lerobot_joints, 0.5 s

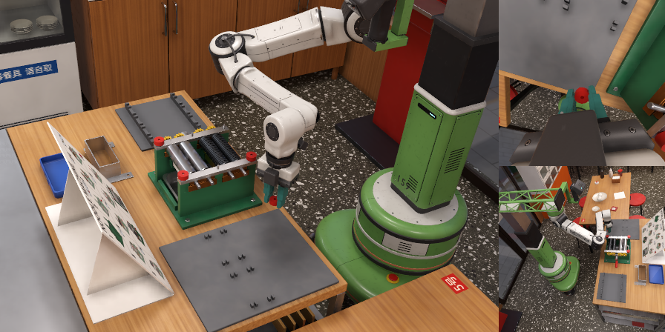R joints 28 73 -105 129 67 -89 71, 684 209 912, 0 1 -100, 52 -85 0, 26. Torso joints 469. Base. Camera 1356 1221 1953, -40 -68 -61, -89 46 6
{"j1.pos": 28.3, "j2.pos": 73.4, "j3.pos": -104.9, "j4.pos": 128.6, "j5.pos": 67.5, "j6.pos": -88.8, "j7.pos": 71.4, "grip.pos": 28, "t1.pos": 469.1, "forward.pos": 0.0, "left.pos": 0.0, "turn_left.pos": 0.0}

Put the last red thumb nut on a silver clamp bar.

{"j1.pos": 31.6, "j2.pos": 84.4, "j3.pos": -87.7, "j4.pos": 135.4, "j5.pos": 87.9, "j6.pos": -95.4, "j7.pos": 54.9, "grip.pos": 0, "t1.pos": 468.5, "forward.pos": 0.1, "left.pos": 0.2, "turn_left.pos": 0.0}
